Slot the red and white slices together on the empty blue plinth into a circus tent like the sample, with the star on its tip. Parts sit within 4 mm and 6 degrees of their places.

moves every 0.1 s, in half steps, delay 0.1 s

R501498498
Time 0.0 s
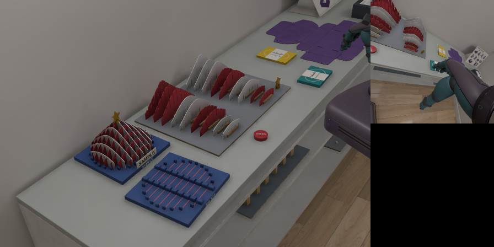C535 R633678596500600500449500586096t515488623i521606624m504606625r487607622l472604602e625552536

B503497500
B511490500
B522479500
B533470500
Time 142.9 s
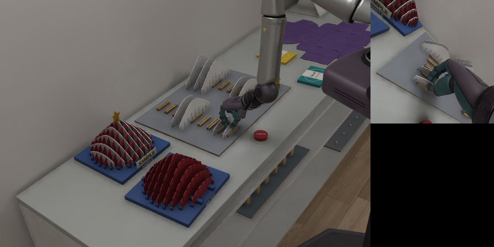C535 R525736584493598519420483558006t515537625i524557626m507558625r490540566l478539559e563605583

Rt499505500m500495500
Rt500503499m500499500
Rt500506498i499496499m500499499r500500499l501500499
R503498500i499496498r500500497l501500498
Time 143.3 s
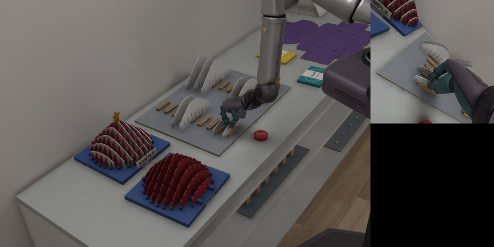C535 R525736584493598519420483558000t515539625i524553626m506554626r490540566l478539559e563605583

R503492500l501500497
R503484500r500500497
R503476500
R501472498r500501498l500501499
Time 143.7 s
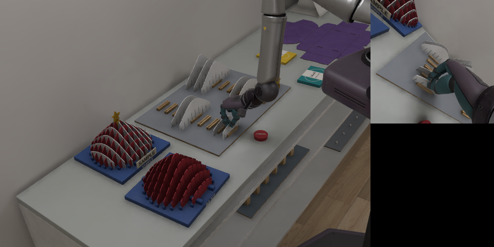C535 R525735584493598519420483558000t515540625i524553626m506554625r490540563l479539556e563604583

R501472498
R501476498
R503482500
hold
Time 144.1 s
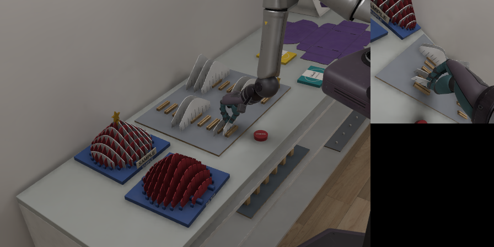C535 R525730584493598519420483558000t515540625i524552626m506555625r490541561l479540555e565600583

hold
hold
R501490498
R500476497
R497454492500496500500t502505498i499497499
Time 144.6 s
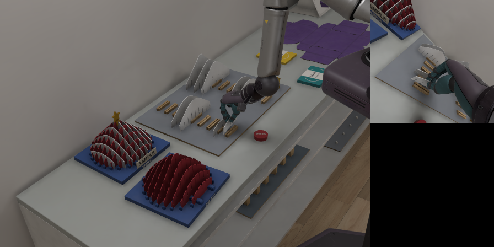C535 R525729584493598519420483558000t515540625i524552626m506555625r490541561l479540555e565598583

R492434482501492498500
R480422462503482497500e518424460
R464418440501472496500e517422449
R454428421501462496500e513432445
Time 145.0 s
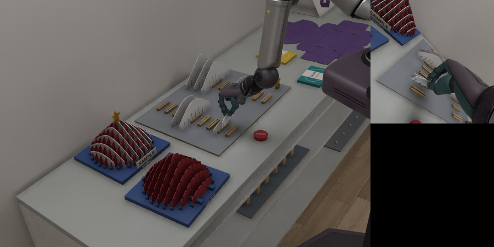C535 R523720582493598519418484554000t516540624i524553626m506555625r490541561l479540555e568589580

R446438412500458494500
R443452407501454493500
R441462405501454493500
R441470405502454494500e494480455
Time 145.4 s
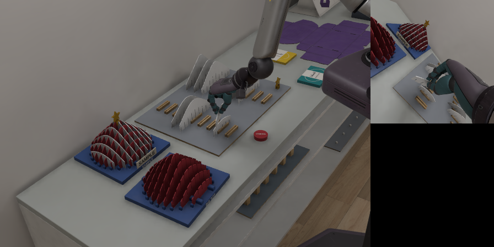C535 R514709567492598518407487533000t516540624i524553626m506555625r490541561l479540555e570579570

R444474405501454496500e491486455
R441476405501454496500
R441476405501454493500
R441478405501454493500
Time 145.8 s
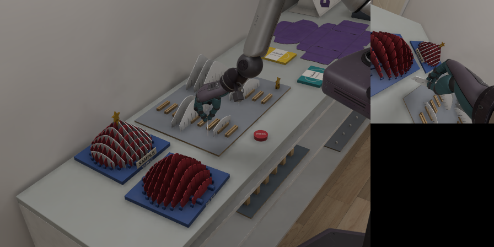C535 R503704551491598517401490506000t516540624i524553626m506555625r490541561l479540555e568576563

R443478407501454493500
R443478407500454494500e485506466
R443476407500454494500e484510463
R441476405500454494500e482512450
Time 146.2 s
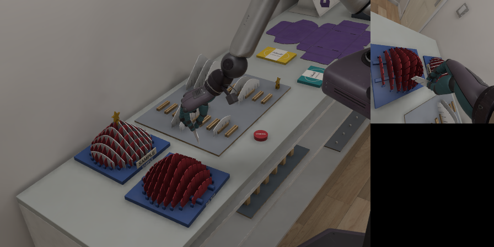C535 R493701535492598515402495479000t516540624i524553626m506555625r490541561l479540555e566575555

R443478404501454496500
R443480404501454496500i499498499m500497498
R443486407502454494500
R444496408501456493500
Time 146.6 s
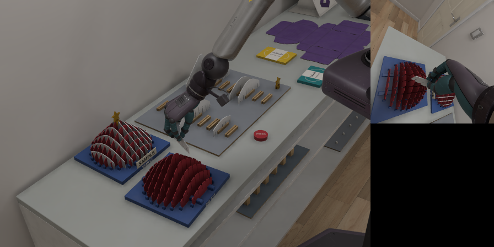C535 R482697518491599513412498453000t516540624i524553626m507554625r490541561l479540555e563577545

R445508411501458493500
R453524420500462494500i499497499m499499499e464566438
R461540432500468497500e463574450
R473560451500476500500
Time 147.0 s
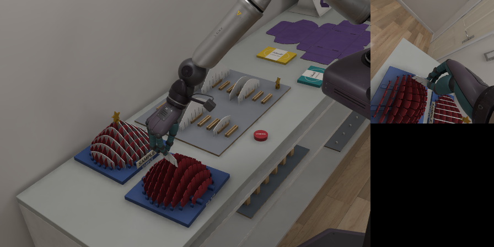C535 R472698503493599512427503432000t516540624i524553626m507554624r490541561l479540555e558585531

R482576469500484500500
R492582485
R498576493
R501558498
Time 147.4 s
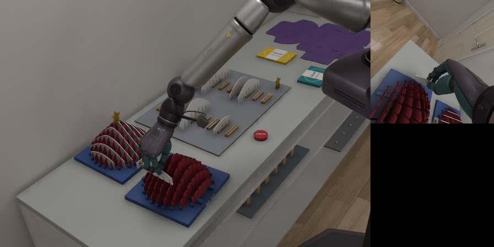C535 R468710496492599511435504424000t516540624i524553626m506554624r490541561l479540555e552599527

R503538500
R503518500
hold
hold
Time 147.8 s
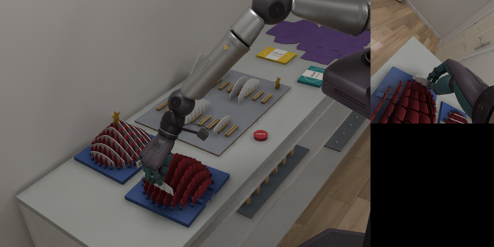C535 R468719496492599511435503424000t516540624i524553626m506554624r490541561l479540555e550605528

hold
hold
Rt500505499m500499500
hold
hold
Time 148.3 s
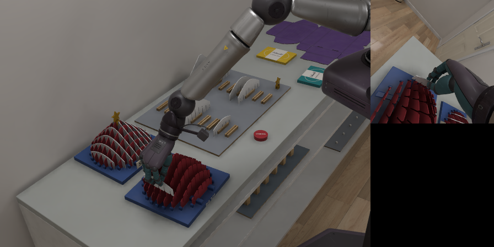C535 R468719496492599511435503424000t515540625i524553626m506555625r490541561l479540555e550605528

hold
R507502504495494503500
R508506506489490507500
R509508511485488508500
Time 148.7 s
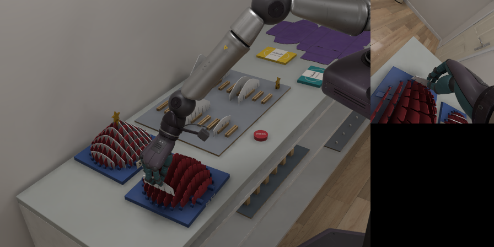C535 R468719496491599510437502423000t515540625i524553626m506555625r490541561l479540555e550605529

R508506509487488510500
R506504505491490508500
R504506501
R504508498497498500500
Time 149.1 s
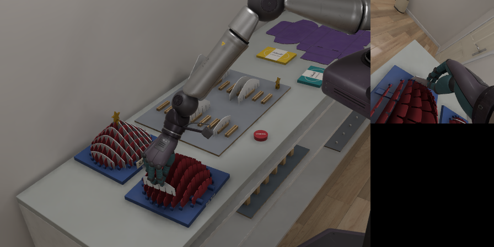C535 R469721497486599502442493419000t515540625i524553626m506555625r490541561l479540555e549608541

R504512498
R503516500e496522505
R503520500
R503522503
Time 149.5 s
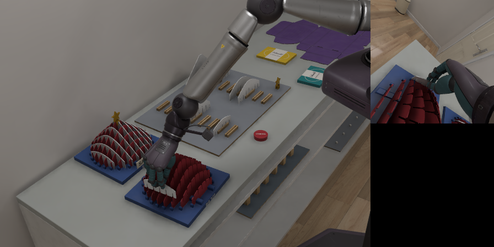C535 R469723497486599501442493419000t515540625i524553626m506555625r490541561l479540555e548611543

R503524503
R504526501
R504528498
R503526500
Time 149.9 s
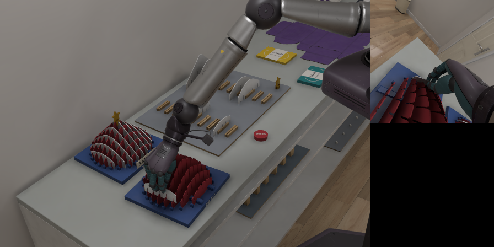C535 R469728497486599501442493419000t515540625i524553626m506555625r490541561l479540555e548615544

R504526498
hold
R503506500
hold
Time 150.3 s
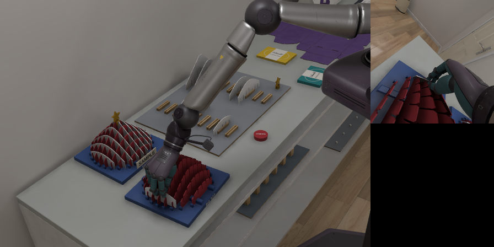C535 R469732497486599501442493419000t515540625i524553626m506555625r490541561l479540555e547619544

hold
R503500500
hold
hold
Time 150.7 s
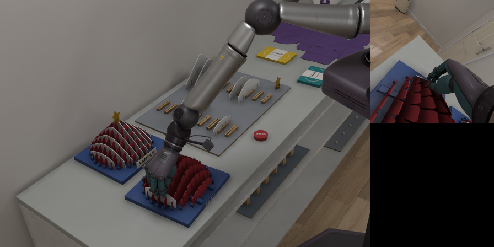C535 R469732497486599501442493419000t515540625i524553626m506555625r490541561l479540555e547619544

hold
hold
hold
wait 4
Re499500486
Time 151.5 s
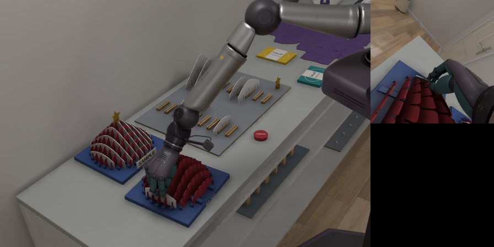C535 R469732497486599501442493419000t515540625i524553626m506555625r490541561l479540555e547619544

Re500496476
Re500492463
Re499492452
Re501492446
